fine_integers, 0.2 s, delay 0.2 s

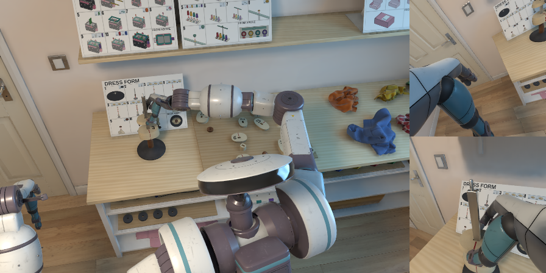R 881 96 1039, 8 57 -82, 100 -8 5, 37, tips 22 17 153, 22 93 154, 9 56 78. L 503 597 1106, 0 0 -100, -100 0 0, 119, tips 22 14 152, 30 -130 154, 6 -130 154. Base. Camera -305 301 2150, 63 -27 -73, -38 -92 1
88126,9632,103925,-19548,-18409,-6650,3668,2210,1732,15323,2157,9289,15446,882,5590,7845,50281,59651,110567,22191,-22227,43,11900,2153,1369,15189,2990,-12969,15357,580,-13018,15447,0,0,0

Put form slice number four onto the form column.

88031,9702,97738,-19556,-18389,-6663,2205,2300,3433,15118,2381,7590,15151,884,5592,7835,50289,59676,110583,22193,-22225,45,11900,2153,1369,15189,2990,-12969,15357,580,-13019,15447,-3,-1,-4
